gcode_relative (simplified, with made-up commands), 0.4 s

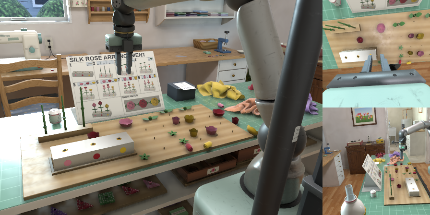R 492 270 283, 9 -1 -100, 0 -100 1, 23. Camera -359 564 526, 82 -43 -39, -45 -89 3

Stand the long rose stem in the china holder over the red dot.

G91 G1 X71.9 Y78.6 Z-13.6 A0.4 B-5.3 C-0.1 S23.3
